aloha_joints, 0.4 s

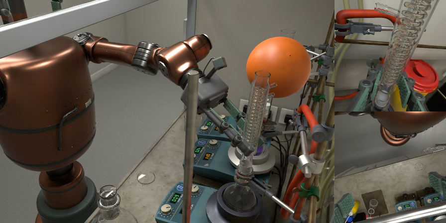R joints 166 70 -100 95 157 -115 67, 301 -187 1570, 0 0 -100, 0 100 0, 138. L joints 96 10 -33 39 -144 54 22, 864 -171 1372, 84 -34 -42, -37 -93 0, 33. Torso joints 484. Camera 926 -699 1755, -38 76 -52, 89 45 0
[1.683, 0.177, -0.570, 0.689, -2.506, 0.948, 0.388, 0.24, 2.894, 1.221, -1.746, 1.662, 2.743, -2.011, 1.166, 1.00, 0.484]

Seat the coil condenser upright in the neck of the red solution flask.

[1.651, 0.180, -0.587, 0.721, -2.519, 0.939, 0.411, 0.00, 2.894, 1.221, -1.746, 1.662, 2.743, -2.011, 1.166, 1.00, 0.484]
